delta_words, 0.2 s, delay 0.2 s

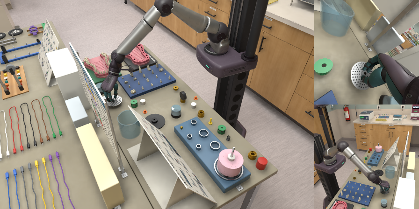R -288 885 1029, 0 100 0, -51 0 -86, 14, tips 16 31 124, 23 60 125, 6 60 125, -10 40 60, -21 40 55. Base. Camera 923, -3 67 74, 100 5 0

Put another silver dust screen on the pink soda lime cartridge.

R up 2 close 14t500512497i499496498m501495499r500501497l500501497 B500500500
